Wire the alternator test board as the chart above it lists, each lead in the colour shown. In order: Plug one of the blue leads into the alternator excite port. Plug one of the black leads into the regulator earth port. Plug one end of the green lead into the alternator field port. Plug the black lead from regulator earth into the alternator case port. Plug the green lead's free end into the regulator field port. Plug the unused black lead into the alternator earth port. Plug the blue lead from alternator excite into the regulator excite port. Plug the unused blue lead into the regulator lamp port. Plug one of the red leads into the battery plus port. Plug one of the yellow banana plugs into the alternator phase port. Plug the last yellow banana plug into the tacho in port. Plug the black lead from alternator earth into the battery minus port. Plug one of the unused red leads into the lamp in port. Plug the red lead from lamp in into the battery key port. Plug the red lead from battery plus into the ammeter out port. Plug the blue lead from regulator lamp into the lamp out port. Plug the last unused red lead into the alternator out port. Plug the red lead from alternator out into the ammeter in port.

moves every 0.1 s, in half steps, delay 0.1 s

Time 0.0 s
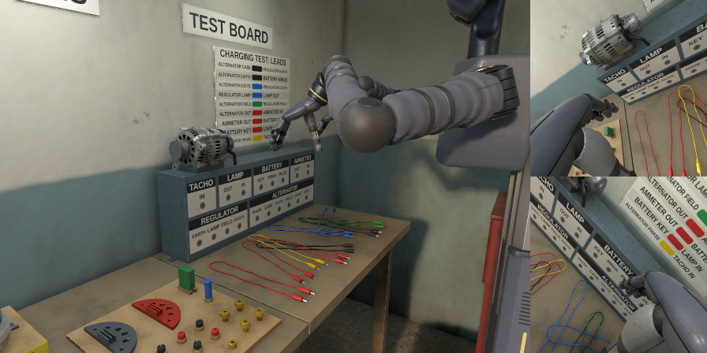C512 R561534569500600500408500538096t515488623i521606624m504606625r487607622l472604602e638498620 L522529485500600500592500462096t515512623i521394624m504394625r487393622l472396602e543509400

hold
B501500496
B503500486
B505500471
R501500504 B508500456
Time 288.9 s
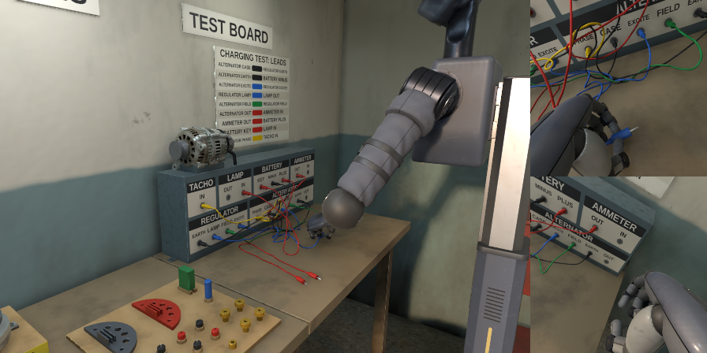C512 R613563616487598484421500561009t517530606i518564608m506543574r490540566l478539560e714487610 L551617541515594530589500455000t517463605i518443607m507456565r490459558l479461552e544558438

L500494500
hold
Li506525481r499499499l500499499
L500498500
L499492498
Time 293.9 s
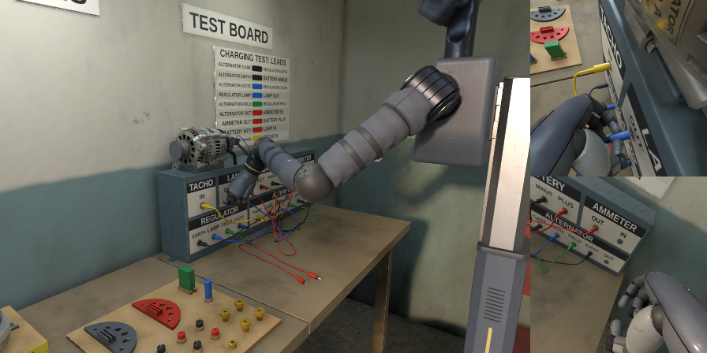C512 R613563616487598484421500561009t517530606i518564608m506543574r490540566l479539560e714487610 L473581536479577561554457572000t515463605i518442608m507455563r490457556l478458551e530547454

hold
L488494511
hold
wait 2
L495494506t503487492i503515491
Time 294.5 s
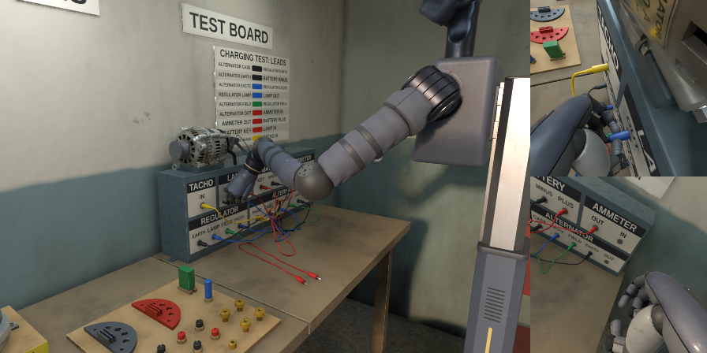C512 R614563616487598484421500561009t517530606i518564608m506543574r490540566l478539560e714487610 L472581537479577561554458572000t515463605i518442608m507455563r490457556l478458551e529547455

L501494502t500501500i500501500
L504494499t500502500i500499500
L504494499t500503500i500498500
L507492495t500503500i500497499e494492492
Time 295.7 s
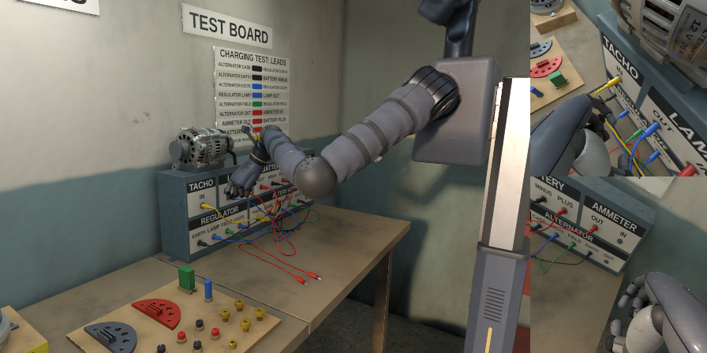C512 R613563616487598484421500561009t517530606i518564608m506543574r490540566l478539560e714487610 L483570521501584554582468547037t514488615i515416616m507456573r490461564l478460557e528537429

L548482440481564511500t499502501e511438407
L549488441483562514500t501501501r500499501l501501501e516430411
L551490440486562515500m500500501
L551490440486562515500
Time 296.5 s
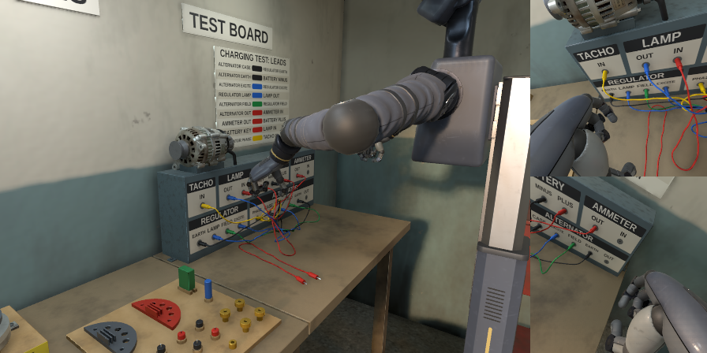C512 R613563616487598484421500561009t517530606i518564608m506543574r490540566l478539560e714487610 L506565494516596523593493464041t515492618i515415618m506456575r490460566l479461559e539499394

L536490458497544517500
L524492471499528508500
L515494483500514503500
hold
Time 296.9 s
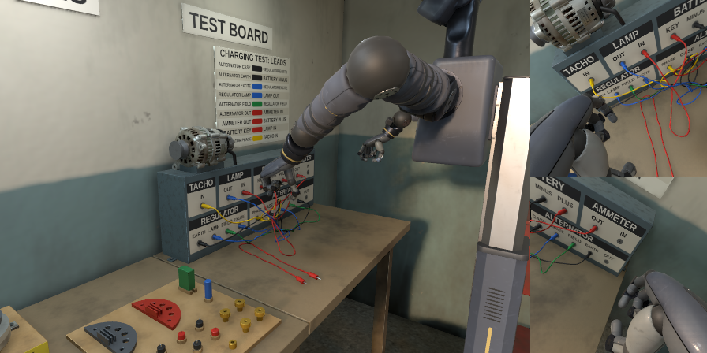C512 R613563616487598484421500561009t517530606i518564608m506543574r490540566l478539560e714487610 L512564485512598517581500441041t515492618i515415618m506456575r490460566l479461559e545483391

L500500497
hold
hold
B500500501
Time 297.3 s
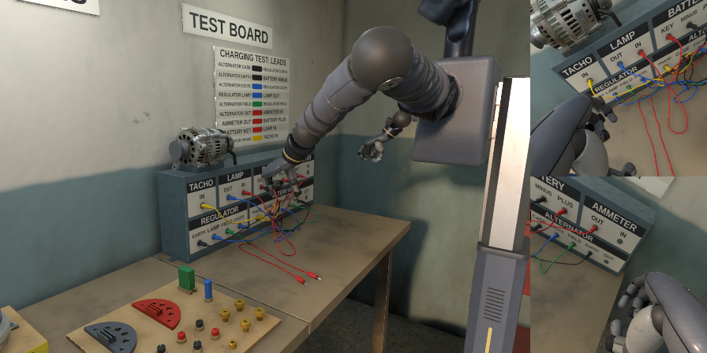C512 R613563616487598484421500561009t517530606i518564608m506543574r490540566l478539560e714487610 L513563485512598517580500440041t515492618i515415618m506456575r490460566l479461559e545483391

B500500510
B500500528
R497500500500498500500 L500500497 B500500546
L499500496 B500500557
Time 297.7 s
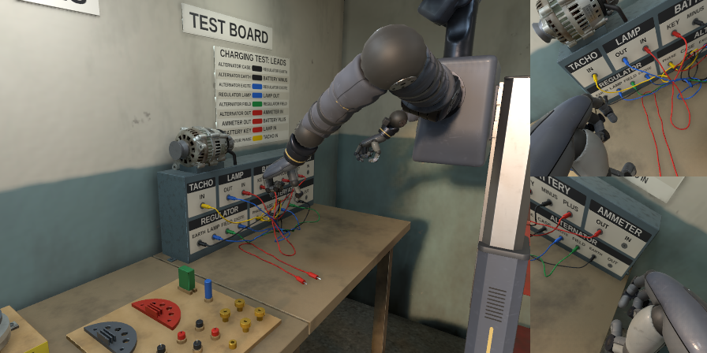C512 R604563614488598483416500555009t517530606i518564608m506543574r490540566l478539560e705487615 L514563476511598517584500446041t515492618i515415618m506456575r490460566l479461559e552482384

B500500560
R499498498 B500500555
B500500542
B500500523
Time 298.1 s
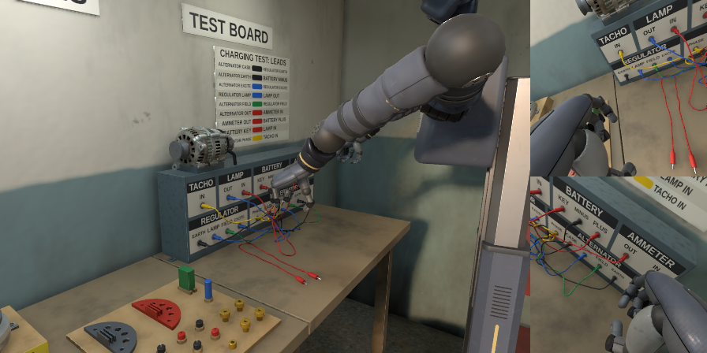C512 R584563606492598481408500540009t517530606i518564608m506543574r490540566l479539560e684487623 L518563455508598519592500460041t515492618i515415618m506456575r490460566l479461559e571482371

R504500502
L501500504
L500500503
hold
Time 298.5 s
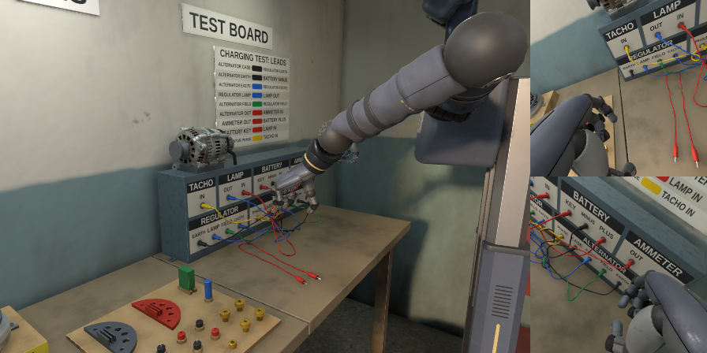C512 R583563606492598481408500539009t517530606i518564608m506543574r490540566l479539560e683487624 L518563454508598519592500461041t515492618i515415618m506456575r490460566l479461559e572483370

R500500500
hold
hold
hold
R498502494t500499500i500501500
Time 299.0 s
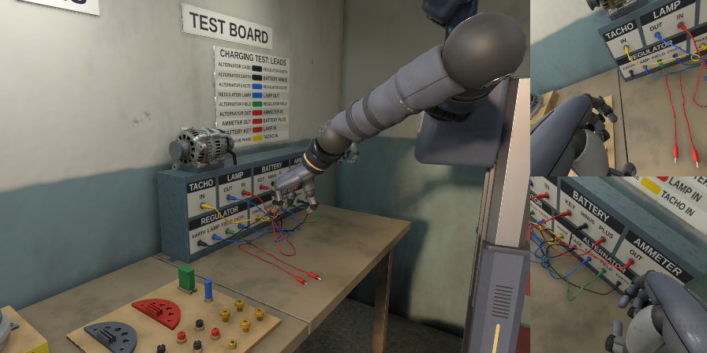C512 R584563606492598481408500539009t517530606i518564608m506543574r490540566l479539560e683487624 L518563454508598519592500461041t515492618i515415618m506456575r490460566l479461559e572483370

R494504487500498500500
R490508475500494500500
R485512464500492500500
R477518450498488501500
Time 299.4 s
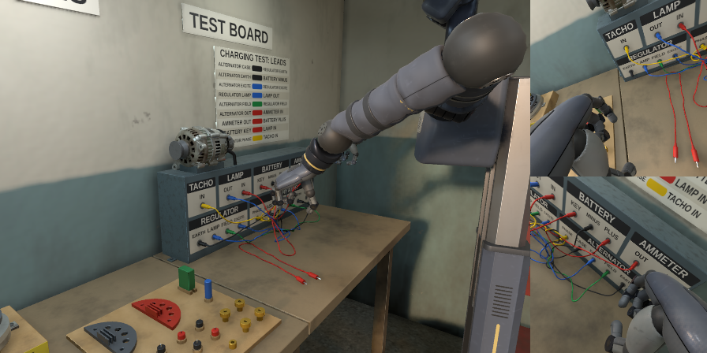C512 R582565601492598480407500536010t517529606i518565608m506543574r490540566l479539560e681491625 L518563454508598519592500461041t515492618i515415618m506456575r490460566l479461559e572483370

R471522437498486501500
R466526424498486501500
R462528414500486500500
R460528408500484500500
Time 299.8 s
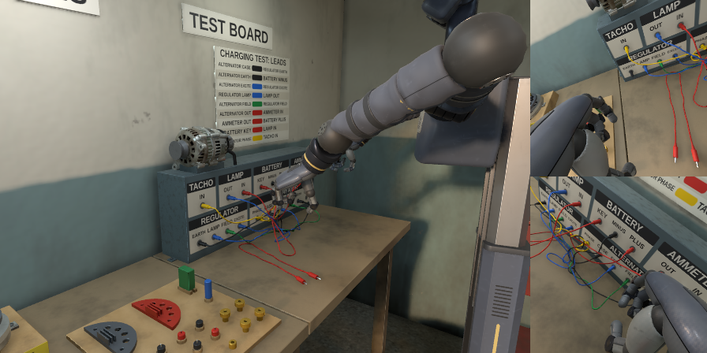C512 R575570585494598479403500526010t517529606i518565608m506543574r490540566l479539560e670506628 L518563454508598519592500461041t515492618i515415618m506456575r490460566l479461559e572483370

R458528405497484500500
R458528405497484500500
R459530407498484501500
R459530407498484501500e417578472
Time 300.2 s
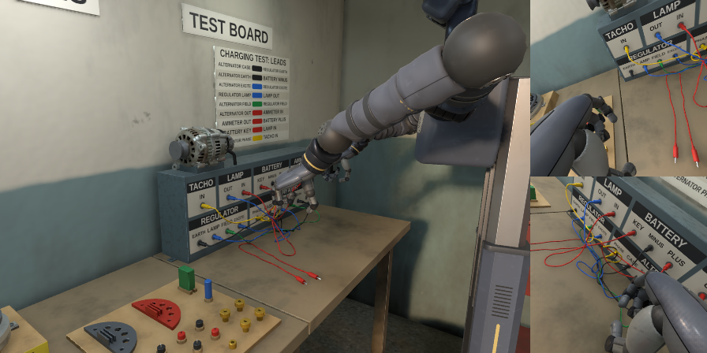C512 R566576565497597477401500514010t517529606i518565608m506543574r490540566l479539560e654527625 L518563454508598519592500461041t515492618i515415618m506456575r490460566l479461559e572483370

R461530405498484501500
R459530407500486500500
R459532407500486500500
R459530407498484501500
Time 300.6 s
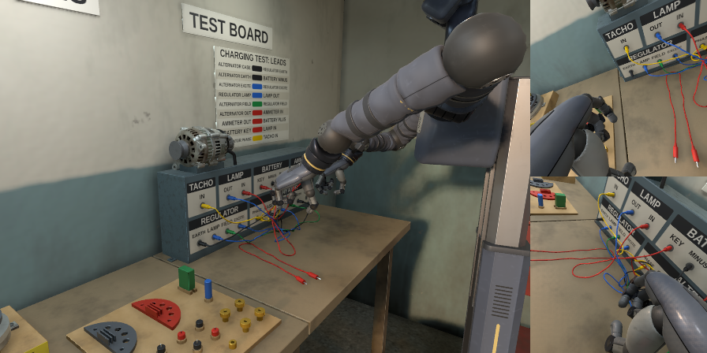C512 R557583545500597476400500503010t517529606i518565608m506543574r490540566l479539560e636542616 L518563454508598519592500461041t515492618i515415618m506456575r490460566l479461559e572483370

R460532408498484501500
R460532408498484501500e430538442
R460534408497484500500e432532440
R462534407497484500500e437530437
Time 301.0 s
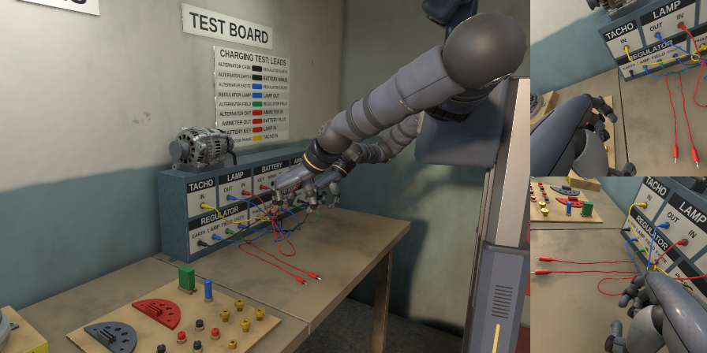C512 R548590525503597475400500490010t517529606i518565608m506543574r490540566l479539560e621551603 L518563454508598519592500461041t515492618i515415618m506456575r490460566l479461559e572483370

R462538407498486501500e442528431
R460538408498486501500
R462540410498484501500
R465542412498484501500
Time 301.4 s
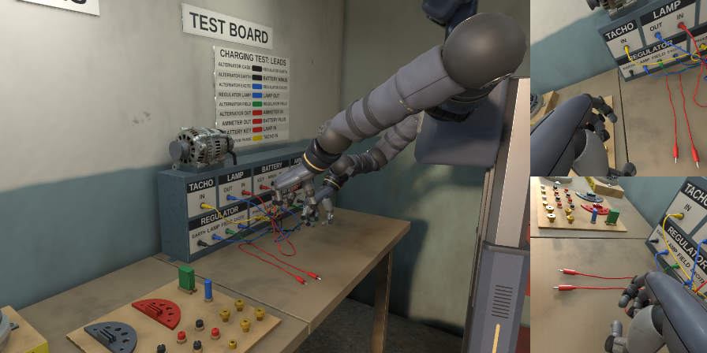C512 R540599504506596474402500479010t517529606i518565608m506543574r490540566l479539560e609556588 L518563454508598519592500461041t515492618i515415618m506456575r490460566l479461559e572483370

R469544417498486501500
R473544426497488500500
R477540438497490500500e469502446
R482536454498492501500
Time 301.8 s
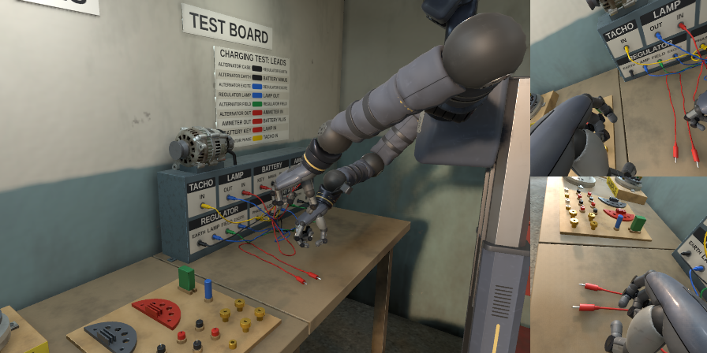C512 R534608488509596474405501470010t517529606i518565608m506543574r490540566l479539560e601558574 L518563454508598519592500461041t515492618i515415618m506456575r490460566l479461559e572483370

R488532469
R496526481500498500500
R499516488
R499506496
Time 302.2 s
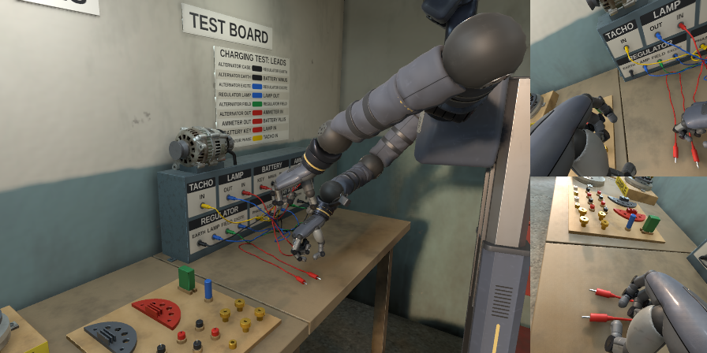C512 R533614483509596474406500467010t517529606i518565608m506543574r490540566l479539560e599559568 L518563454508598519592500461041t515492618i515415618m506456575r490460566l479461559e572483370

hold
hold
hold
R504510495
R506520488
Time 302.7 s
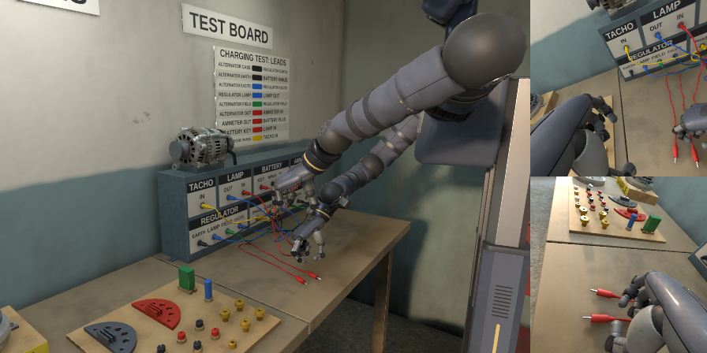C512 R533615483509596474406500467010t517529606i518565608m506543574r490540566l479539560e600559567 L518563454508598519592500461041t515492618i515415618m506456575r490460566l479461559e572483370

R510528483
R509530482498500501500
R507528485
R506524491
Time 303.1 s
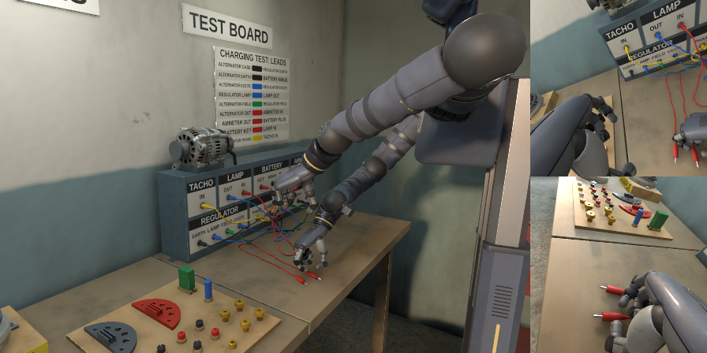C512 R534621479509596474406500467010t517529606i518565608m506543574r490540566l479539560e601562564 L518563454508598519592500461041t515492618i515415618m506456575r490460566l479461559e572483370

R504518495
R500512497
R498508501
R496504505
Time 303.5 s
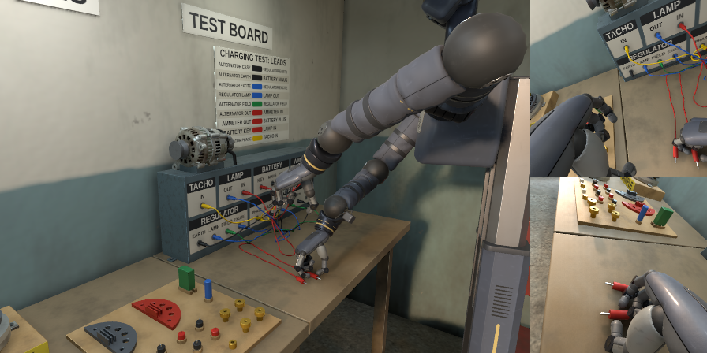C512 R535624478509596474406500467010t517529606i518565608m506543574r490540566l479539560e602562562 L518563454508598519592500461041t515492618i515415618m506456575r490460566l479461559e572483370

R496502508
R494500509
hold
hold
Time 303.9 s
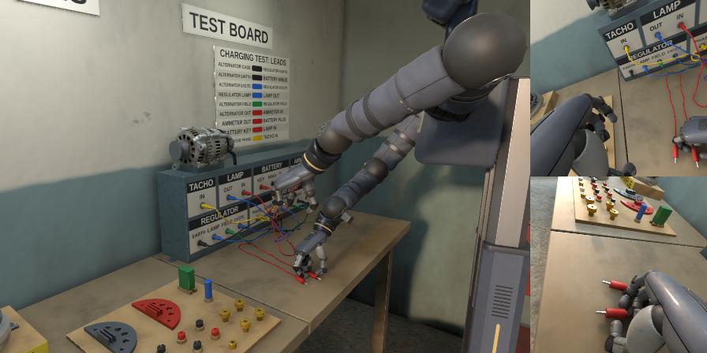C512 R534624480509596474406500467010t517529606i518565608m506543574r490540566l479539560e602562563 L518563454508598519592500461041t515492618i515415618m506456575r490460566l479461559e572483370

R500500500
Rt500505500i500495500
hold
Ri500495500
Ri501495500
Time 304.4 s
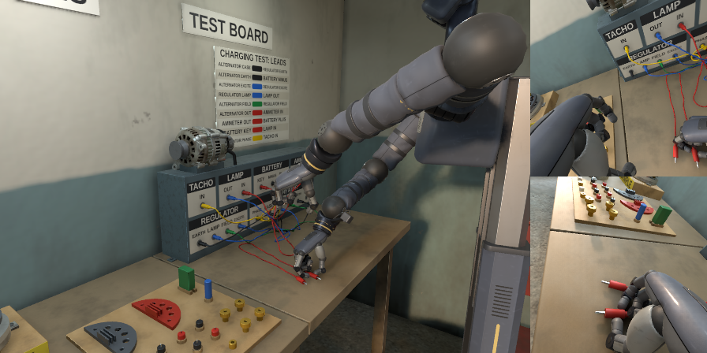C512 R534624480509596474406500467004t517533606i518561608m506543574r490540566l479539560e602562563 L518563454508598519592500461041t515492618i515415618m506456575r490460566l479461559e572483370

Rt501502498i501495498
Rt502513492i503486491m500500497r500500498l500500498
Rt503522485i505480484r500500497l501500497
R500500500t503524484i505479484m500500497r500500497
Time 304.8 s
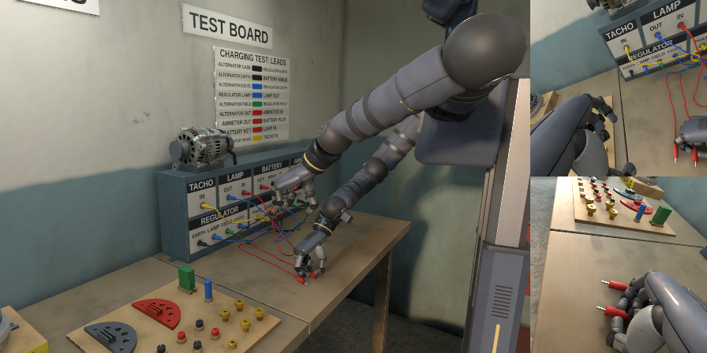C512 R534624480509596474406500467000t519535605i519557606m506543572r490540564l479539558e602562563 L518563454508598519592500461041t515492618i515415618m506456575r490460566l479461559e572483370

Rt502525484i505477484m500500497r500500497l501501497
Rm500500497r500500497
Rt502524484m500500497r500500497l500500498
Rt502524483m500500497r500500497l500500498
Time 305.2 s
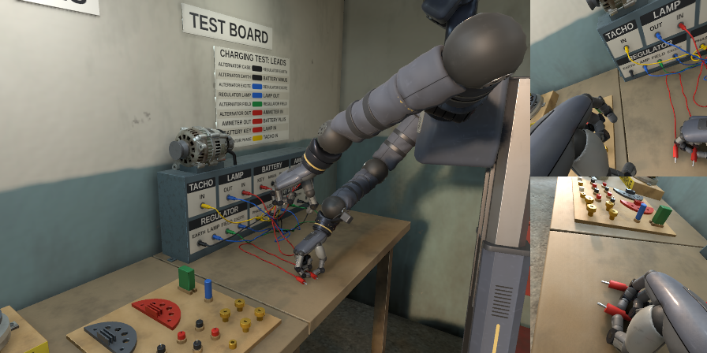C512 R534624480509596474406500467000t519536605i519557607m507543568r490540561l479540555e602562563 L518563454508598519592500461041t515492618i515415618m506456575r490460566l479461559e572483370

hold
Ri506477482m500500497r500501497l500501498
R500496500
R500490500
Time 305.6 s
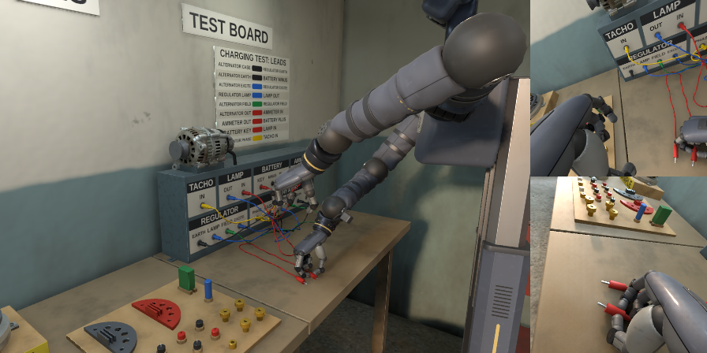C512 R534624480509596474406500467000t519537605i519557607m507544565r490541557l478541552e602562563 L518563454508598519592500461041t515492618i515415618m506456575r490460566l479461559e572483370

R501482502m500501498r500501499l500501499
R501478502
R500474500
R500472500m500501500r499502499e490490510
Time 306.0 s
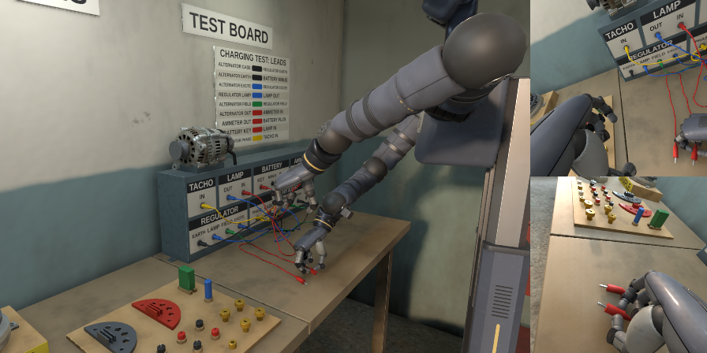C512 R534619480509596474406500467000t519537605i519557607m507544563r490542556l478542551e601561564 L518563454508598519592500461041t515492618i515415618m506456575r490460566l479461559e572483370

R500478500
hold
hold
hold
R502498503
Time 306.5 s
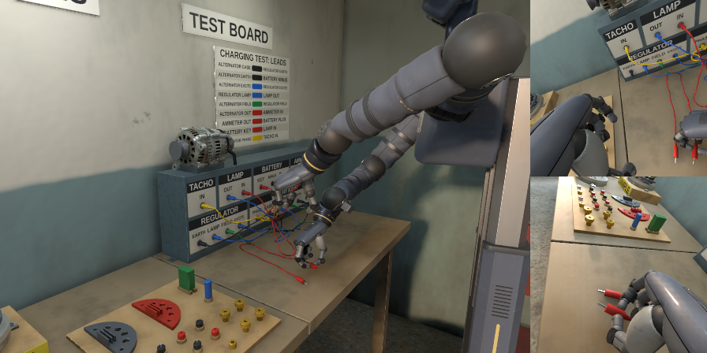C512 R534617480509596474406500467000t519537605i519557607m507545563r490543556l478542551e600560565 L518563454508598519592500461041t515492618i515415618m506456575r490460566l479461559e572483370

R506494508
R512490514
R515486519
R521482527
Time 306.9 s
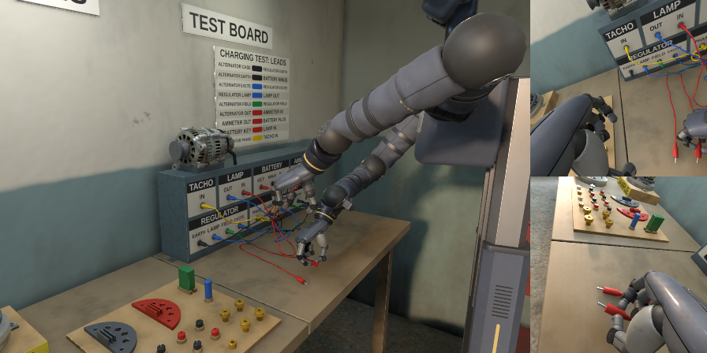C512 R536615482509596473406499467000t519537605i519557607m507545563r490543556l478542551e602560569 L518563454508598519592500461041t515492618i515415618m506456575r490460566l479461559e572483370

R525476536
R528472544
R531468552
R535462561
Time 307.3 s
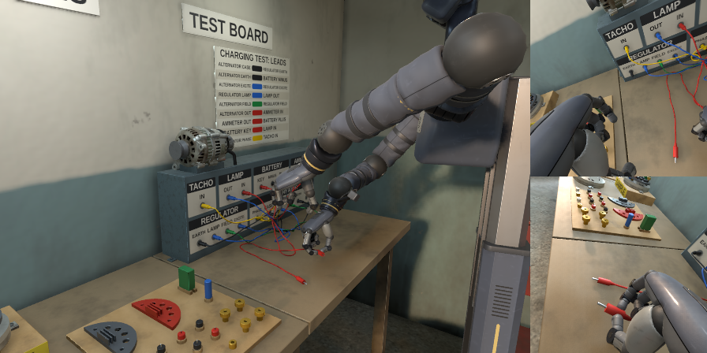C512 R542609491508596473405499467000t519537605i519557607m507545563r490543556l478542551e607560579 L518563454508598519592500461041t515492618i515415618m506456575r490460566l479461559e572483370

R536458570502504499500e530480572
R537454577500512497500e538478571
R536454582498518497500e548482569
R535454585498524497500e556484563
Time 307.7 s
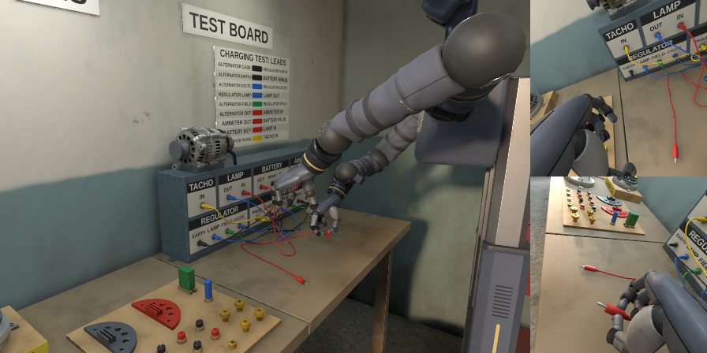C512 R549599508507596473403500475000t519537605i519557607m507545563r490543556l478542551e615556594 L518563454508598519592500461041t515492618i515415618m506456575r490460566l479461559e572483370

R532456588499532496500e556484556
R530456589498538494500
R528458590498544494500
R525458592498546494500
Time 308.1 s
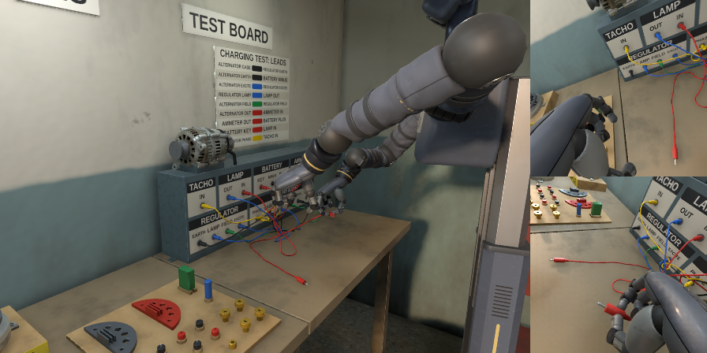C512 R556589527502595470400503502000t519537605i519557607m507545563r490543556l478542551e628552605 L518563454508598519592500461041t515492618i515415618m506456575r490460566l479461559e572483370

R522460592497546495500
R521462593497546495500e551470538
R519466594497548495500e547466536
R517468595497548495500
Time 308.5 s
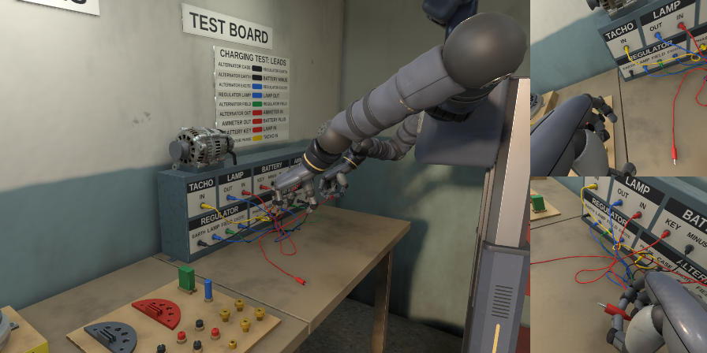C512 R560581547494594468407507536000t519537605i519557607m507545563r490543556l478542551e640546613 L518563454508598519592500461041t515492618i515415618m506456575r490460566l479461559e572482370

R516468596497546495500
R514470597495546496500t501523483i506476481
R513474598496548498500
R511478600496548498500
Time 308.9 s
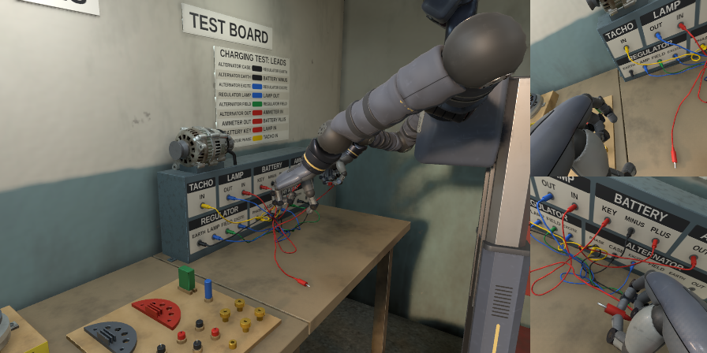C512 R563575568485594468425511566000t519537605i519557607m507545563r490543556l478542551e650539619 L518563454508598519592500461041t515492618i515415618m506456575r490460566l479461559e572483370

R511480600496546498500e536456524
R506486600494546499500e532456522
R505490601494548499500e529462517
R505498601494548499500
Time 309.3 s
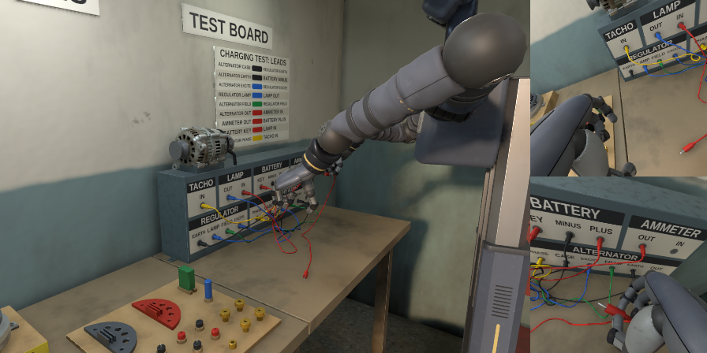C512 R564571589475592471453515587000t519537605i519557607m507545563r490543556l478542551e657530624 L518563454508598519592500461041t515492618i515415618m506456575r490460566l479461559e572483370

R502504601496546501500
R499516600496546501500
R498524599496548501500
R496536593496548501500
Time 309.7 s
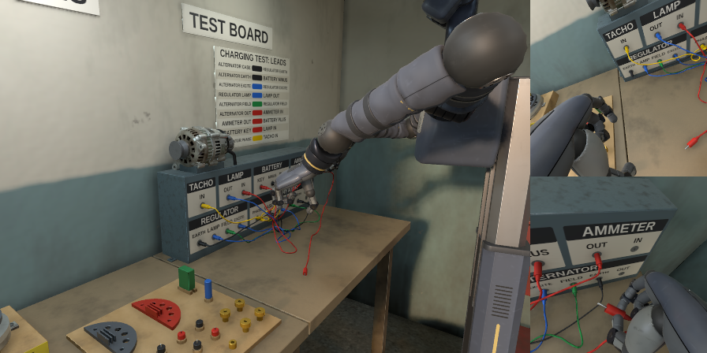C512 R564574611466591477485519597000t519537605i519557607m507545563r490543556l478542551e661527624 L518563454508598519592500461041t515492618i515415618m506456575r490460566l479461559e572483370

R495550587497546502500
R492564576497548502500
R491572567497548502500e473542482
R491578553497548502500e468546478
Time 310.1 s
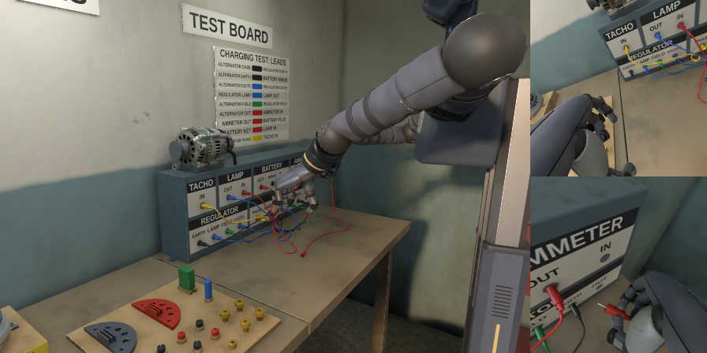C512 R562587629458590488519522596000t519537605i519557607m507545563r490543556l478542551e657534621 L518563454508598519592500461041t515492618i515415618m506456575r490460566l479461559e572483370

R489580540498546504500
R489576527498544504500
R493570517498538504500
R494560512500532503500
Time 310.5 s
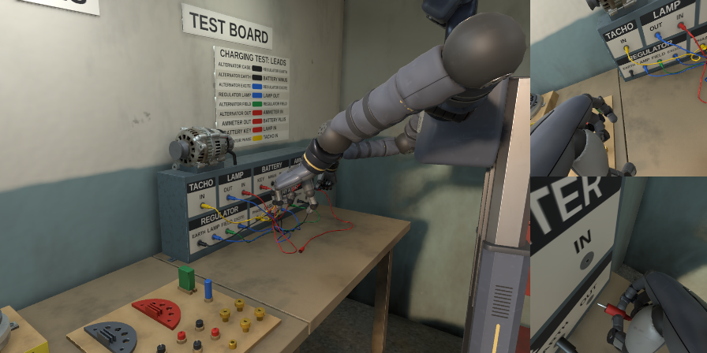C512 R560603636454589500548525584000t519537605i519557607m507545563r490543556l478542551e650545615 L518563454508598519592500461041t515492618i515415618m506456575r490460566l479461559e572483370

R495552506500526503500
R495540503500518503500
R497532502500510500500
R498522504
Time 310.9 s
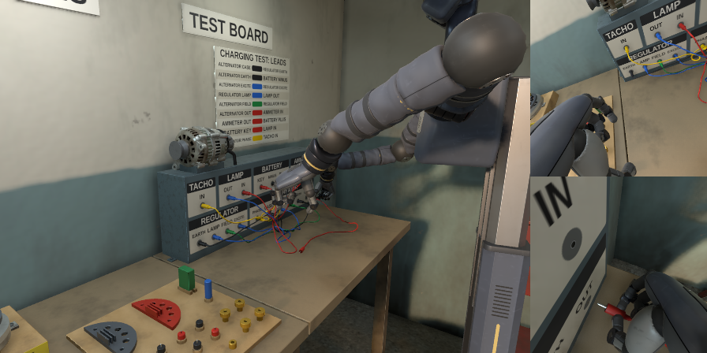C512 R559613637453588506559526576000t519537605i519557607m507545563r490543556l478542551e645550610 L518563454508598519592500461041t515492618i515415618m506456575r490460566l479461559e572483370

R500512503500502500500
R500504500
hold
hold
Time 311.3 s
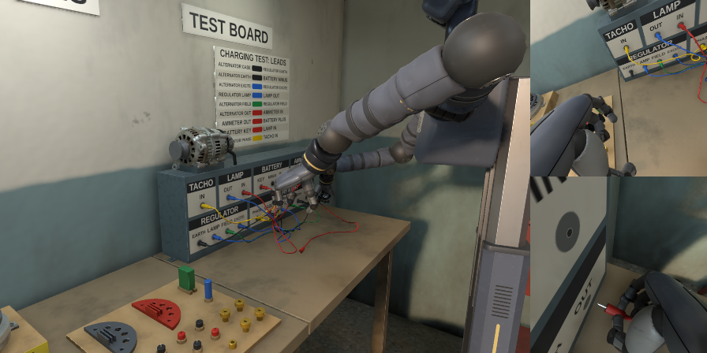C512 R559614638453588506560526576000t519537605i519557607m507545563r490543556l478542551e644551610 L518563454508598519592500461041t515492618i515415618m506456575r490460566l479461559e572483370

R500500500
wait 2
R496498501
R491496501
R490496502
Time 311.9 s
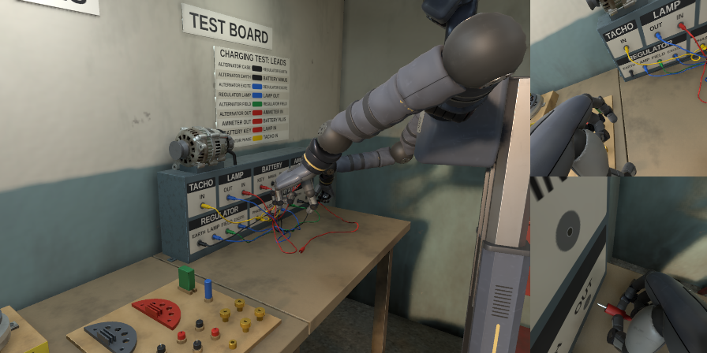C512 R558614638453588506560526576000t519537605i519557607m507545563r490543556l478542551e644551610 L518563454508598519592500461041t515492618i515415618m506456575r490460566l479461559e572483370

R490498502
R492498503e488496504
R493500505
R495498506
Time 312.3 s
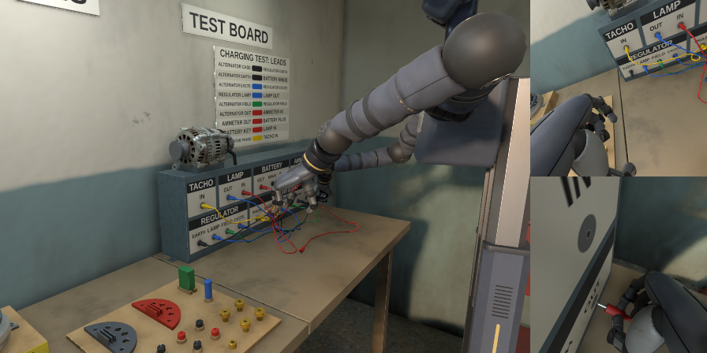C512 R556614638453588506560526576000t519537605i519557607m507545563r490543556l478542551e642550610 L518563454508598519592500461041t515492618i515415618m506456575r490460566l479461559e572483370

R496496505501502502500
R496494505
R496492505502500503500
R496490505502500503500
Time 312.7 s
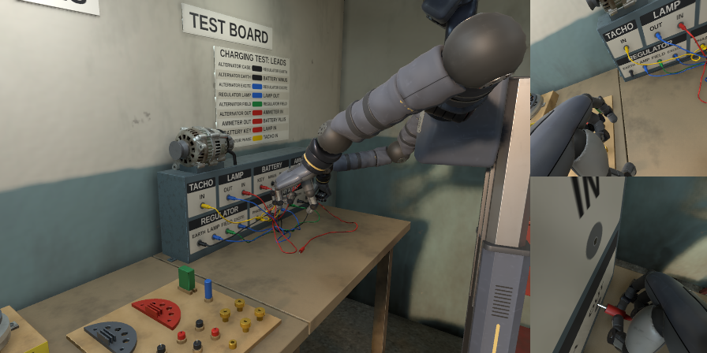C512 R555613639452588507560526575000t518537605i519557607m507545563r490543556l478542551e641550610 L518563454508598519592500461041t515492618i515415618m506456575r490460566l479461559e572483370

R493488505503502505500
R487488506505502507500
R481488508506502508500t502523484i506475480
R479488512
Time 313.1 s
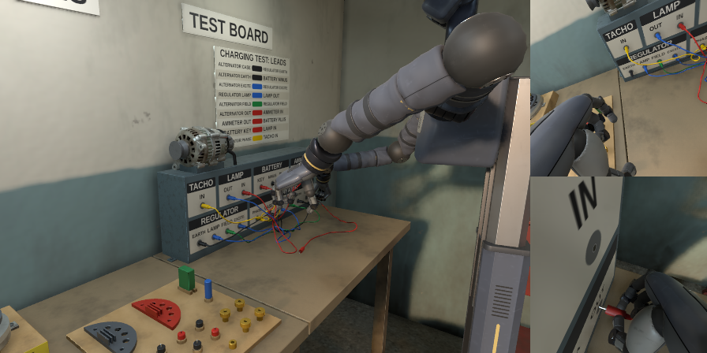C512 R554612640450586510560526575000t517537606i518557608m507545563r490543556l478542551e641551610 L518563454508598519592500461041t515492618i515415618m506456575r490460566l479461559e572483370

R479490512
R479490512
R480492509i506475478
R481494508
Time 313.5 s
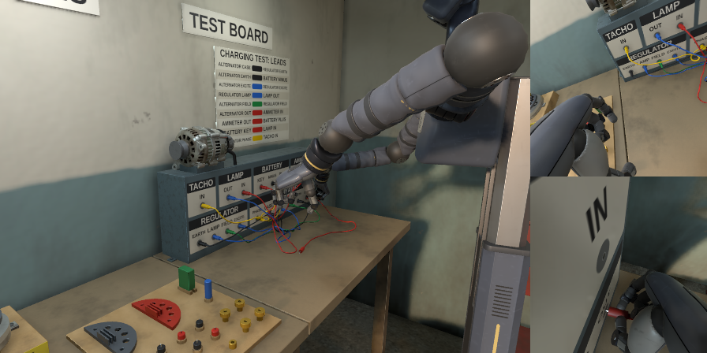C512 R553612642449585511561526575000t513537605i518558608m507545563r490543556l478542551e640551609 L519563454508598519592500461041t515492618i515415618m506456575r490460566l479461559e572483370

hold
Rt508523483i506475480
R483492507
hold
